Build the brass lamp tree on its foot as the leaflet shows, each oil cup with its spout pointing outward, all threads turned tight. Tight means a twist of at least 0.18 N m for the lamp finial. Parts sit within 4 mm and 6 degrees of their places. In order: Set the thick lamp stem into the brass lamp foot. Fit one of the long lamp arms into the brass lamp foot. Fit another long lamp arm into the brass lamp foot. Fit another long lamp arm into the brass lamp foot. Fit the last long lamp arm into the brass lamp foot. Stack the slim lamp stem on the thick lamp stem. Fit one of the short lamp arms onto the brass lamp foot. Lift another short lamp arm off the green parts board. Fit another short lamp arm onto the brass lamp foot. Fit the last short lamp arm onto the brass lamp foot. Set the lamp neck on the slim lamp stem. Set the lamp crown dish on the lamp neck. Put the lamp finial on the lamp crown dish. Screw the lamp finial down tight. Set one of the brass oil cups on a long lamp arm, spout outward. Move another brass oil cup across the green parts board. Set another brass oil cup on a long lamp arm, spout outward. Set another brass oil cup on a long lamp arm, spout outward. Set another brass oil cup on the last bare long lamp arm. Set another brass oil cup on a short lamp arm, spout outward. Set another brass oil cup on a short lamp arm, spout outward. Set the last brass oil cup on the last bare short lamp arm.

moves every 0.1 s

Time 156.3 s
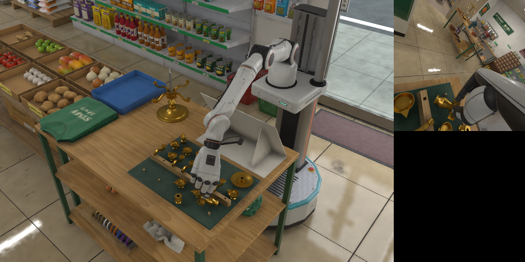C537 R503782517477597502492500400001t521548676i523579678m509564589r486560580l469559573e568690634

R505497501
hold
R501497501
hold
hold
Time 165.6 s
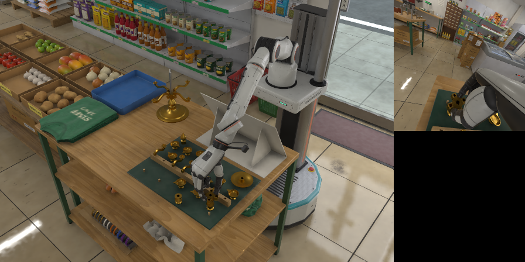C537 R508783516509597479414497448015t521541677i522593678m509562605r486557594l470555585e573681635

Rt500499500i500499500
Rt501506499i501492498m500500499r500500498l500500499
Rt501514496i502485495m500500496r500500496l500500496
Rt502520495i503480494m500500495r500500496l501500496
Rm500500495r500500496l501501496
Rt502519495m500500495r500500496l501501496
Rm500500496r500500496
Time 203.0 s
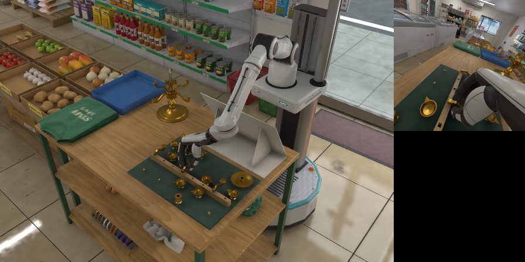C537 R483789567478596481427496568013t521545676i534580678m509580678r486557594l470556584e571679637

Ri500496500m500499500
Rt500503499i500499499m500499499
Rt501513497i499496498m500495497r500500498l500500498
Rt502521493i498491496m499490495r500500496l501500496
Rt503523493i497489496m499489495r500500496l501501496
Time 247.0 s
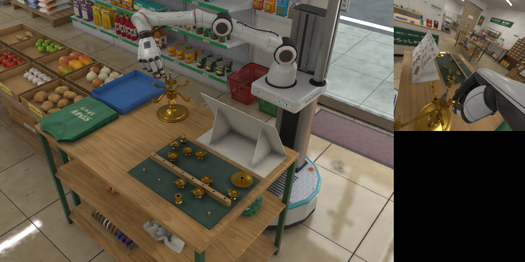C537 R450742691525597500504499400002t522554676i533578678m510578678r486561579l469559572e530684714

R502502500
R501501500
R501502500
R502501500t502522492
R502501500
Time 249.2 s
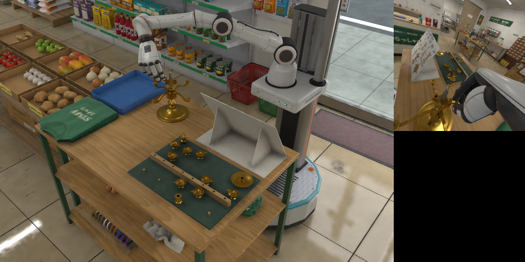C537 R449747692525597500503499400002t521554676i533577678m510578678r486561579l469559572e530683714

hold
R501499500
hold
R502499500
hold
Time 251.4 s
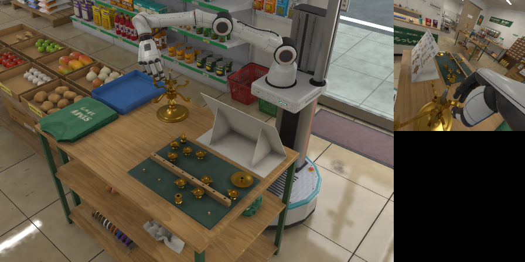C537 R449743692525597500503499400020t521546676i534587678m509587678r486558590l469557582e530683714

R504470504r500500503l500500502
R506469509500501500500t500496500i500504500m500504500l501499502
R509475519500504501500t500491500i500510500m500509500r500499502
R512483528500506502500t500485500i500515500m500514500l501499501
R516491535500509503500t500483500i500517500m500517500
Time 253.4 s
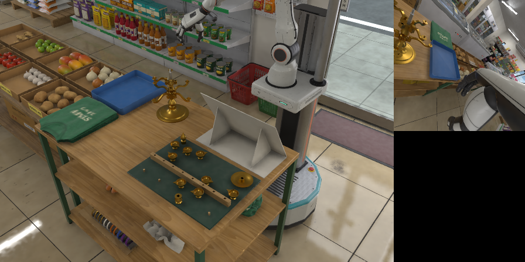C537 R490736783501596528400503493072t521520676i534613678m509613678r486557594l470555584e598631716

R518505530510518499500
R515504524509515498500
R514505523508514498500
R514505522507514498500
R515506521506514498500
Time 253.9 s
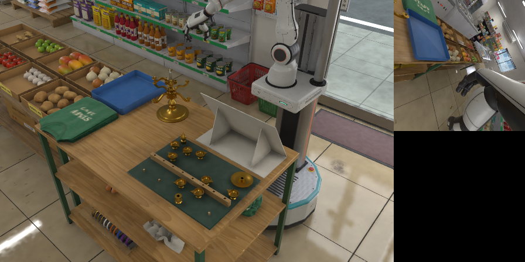C537 R500739797512592537403504522072t521520676i534613678m509613678r486557594l470555584e600630715

R515506521507513497500
R515507521507513497500
R517508522507514496500
R520510524507516496500
R522511527507517496500
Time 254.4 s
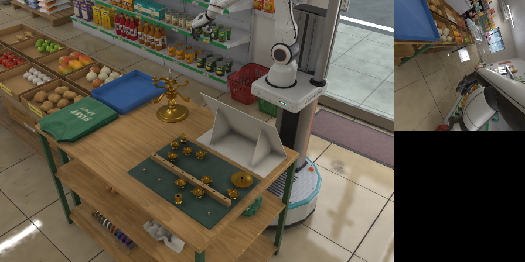C537 R511744809527588540413505549072t521520676i534613678m509613678r486557594l470555584e597631717

R527515531507516495500
R531519535507515495500
R528521532505512496500
R522521525504507497500
R514520516503503498500
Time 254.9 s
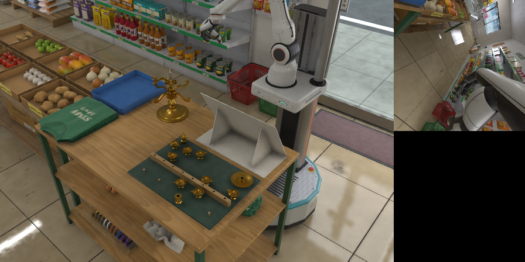C537 R526755825540583538425506566072t521520676i534613678m509613678r486557594l470555584e590634725

R506517508
R502511503502501499500
hold
hold
hold
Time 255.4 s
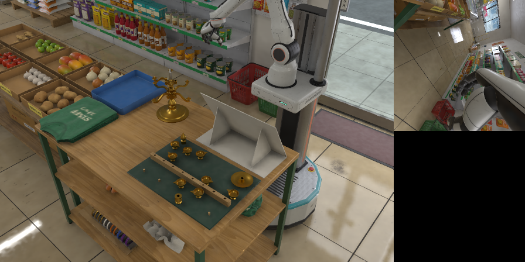C537 R527759826542582539426506567072t521520676i534613678m509613678r486557594l470555584e587636728

R500499499
hold
R499499499
R498499498
hold
hold
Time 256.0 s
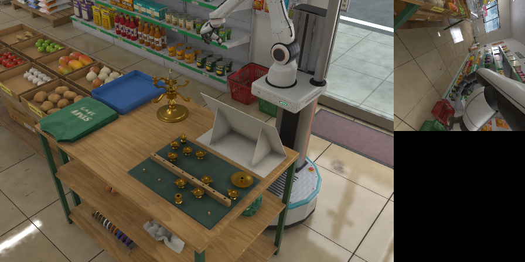C537 R526759826542582539426505567072t521520676i534613678m509613678r486557594l470555584e587636728

hold
Rt500498501i499503501m500497499
Rt500489502i496513502m499478489
Rt500478501i493523501m498455463
Rt501474500i490529498m499458444
Rt501480498i494518498m499475445
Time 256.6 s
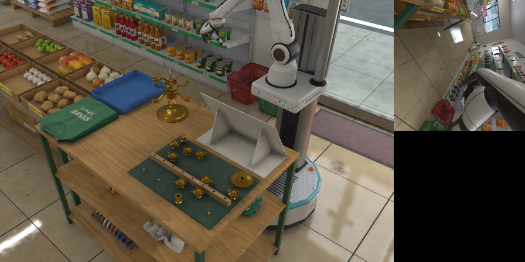C537 R526759826542582539426505567088t521495677i526643678m507566630r486557594l470555584e587636728

Rt500485497i495510497m501492471
Ri497503498m501497486
Rm501499493
hold
hold
Ri500506498
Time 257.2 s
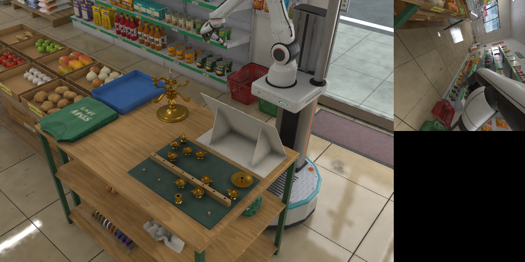C537 R526759826542582539426505567096t521484675i522642678m509562605r486557594l470555584e587636728

hold
hold
hold
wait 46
B498496500
B496491500
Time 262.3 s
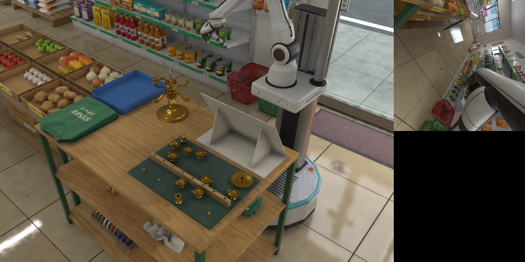C537 R526759826542582539426505567098t521484675i522644678m509562605r486557594l470555584e586636729

B494486500
B491481500
B489475500
B487470500
B485467500
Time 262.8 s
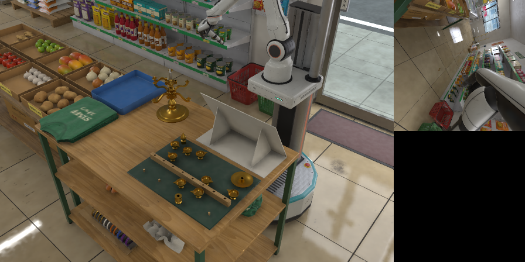C537 R521759838542582539426505567098t521484675i522644678m509562605r486557594l470555584e582636740

B483462500
B481458500
B479454501
B478450501
B476447500
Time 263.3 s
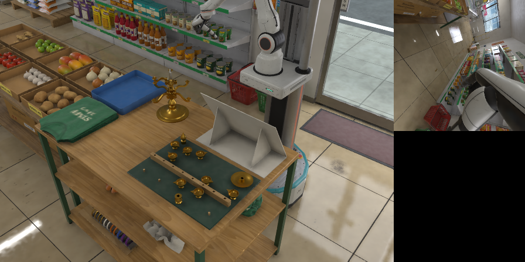C537 R512759862542582539426505567098t521484675i522644678m509562605r486557594l470555584e573636765

B474443500
B473441500
B473438500
B472436500
B471435500
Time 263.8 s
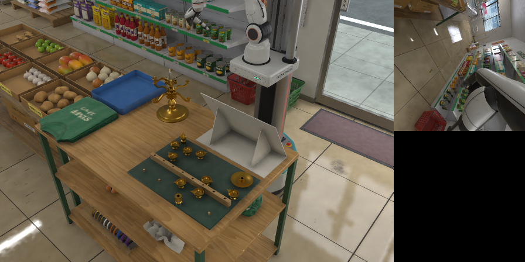C537 R499759896541582539426505567098t521484675i522644678m509562605r486557594l470555584e559636798

B471435500
B470433501
B470434501
B470434500
B470434500
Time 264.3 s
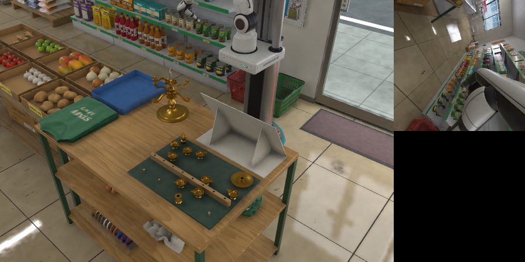C537 R484759933542582539426506567098t521484675i522644678m509562605r486557594l470555584e545636835

B470433500
B470434500
B472437500
B473439501
B474441501
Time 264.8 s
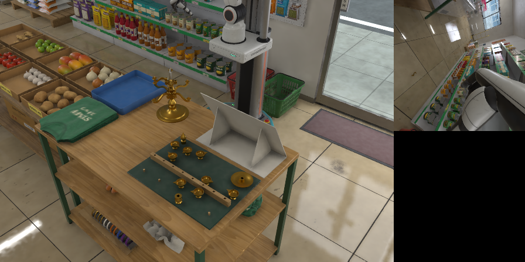C537 R470759969542582539426506567098t521484675i522644678m509562605r486557594l470555584e531636871

B474443500
B476447500
B478451500
B479454500
B481459500
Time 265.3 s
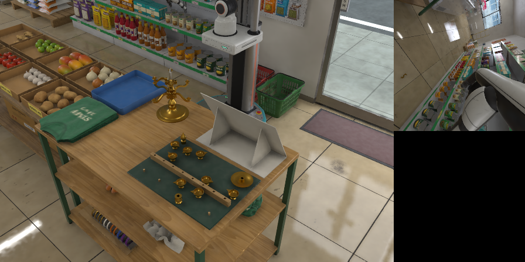C537 R459759998542582539426506567098t521484675i522644678m509562605r486557594l470555584e520636901

B483462500
B485466500
B487471500
B489476500
B492481500
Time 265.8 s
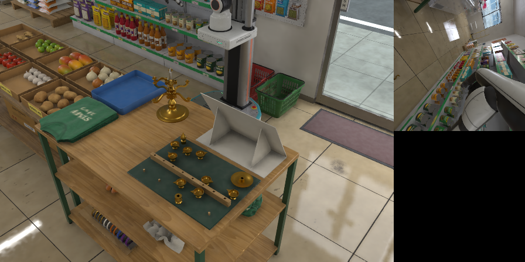C537 R452759999542582539426506567098t521484675i522644678m509562605r486557594l470555584e513636918

B494486500
B496491500
hold
hold
hold
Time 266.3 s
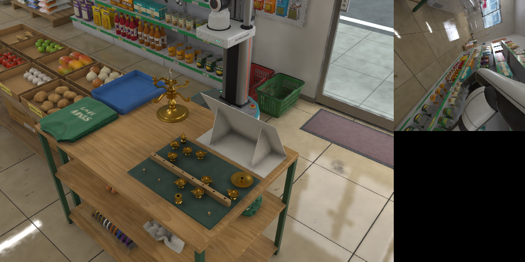C537 R450759999542582539426506567098t521484675i522644678m509562605r486557594l470555584e511636923

hold
hold
hold
R501500499
R501503499e500504500
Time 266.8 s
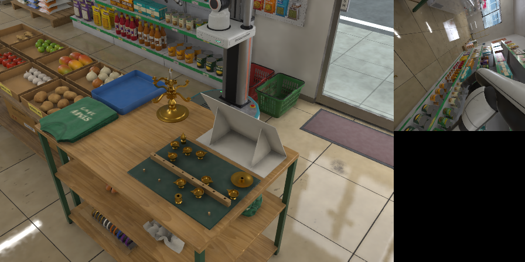C537 R450759999541582539426505567098t521484675i522644678m509562605r486557594l470555584e511636923

R500507499e500509500
R500510499e500512500
R500513499e500514500
R501516499e500517500
R501519499e500520500
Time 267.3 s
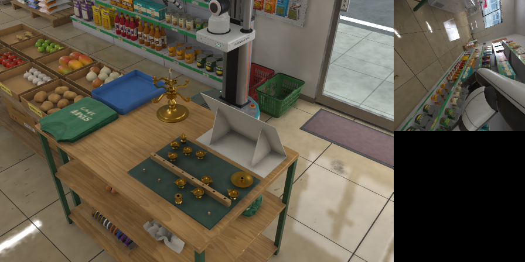C537 R450767999542582539426506567098t521484675i522644678m509562605r486557594l470555584e511643923

R500522499e499521501
R500524499e498521502
R500523499e498521501
R501521499e500521500
R501519499e501520499
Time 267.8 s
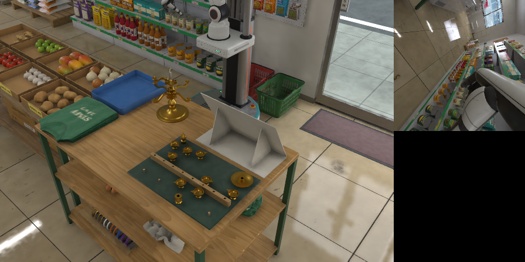C537 R450780999542582539426506567098t521484675i522644678m509562605r486557594l470555584e510654923

R501520499e500521500
R500521499e500521500
R500520499e500521500
R500519499e501521499
R501519499e501521499
